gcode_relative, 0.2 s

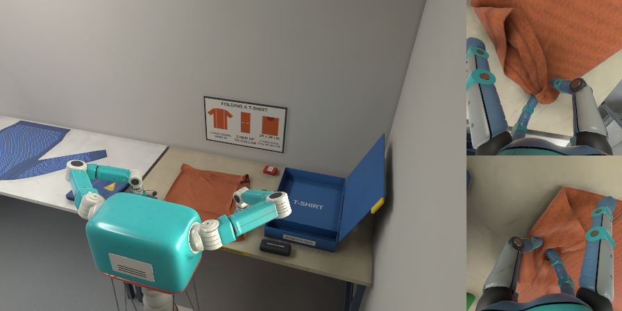R 426 -292 15, 1 0 -100, 8 100 0, 14, tips 0 -14 123, 92 0 112, 0 13 123, -93 0 111. L 392 281 14, 0 0 -100, -48 -88 0, 31, tips 0 22 123, 96 0 109, 0 -23 123, -94 0 111. Base. Camera -911 -691 1456, 77 26 -58, 31 -95 -1

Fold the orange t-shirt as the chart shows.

T1 G91 G1 X0.0 Y0.0 Z0.0 A0.0 B0.0 C0.0 S18.2
T2 G91 G1 X-1.2 Y-1.9 Z-0.1 A0.0 B0.0 C0.0 S21.8
T2 M100 (thumb) 0.0 -2.8 -0.2
T2 M100 (middle) 0.0 3.0 0.0
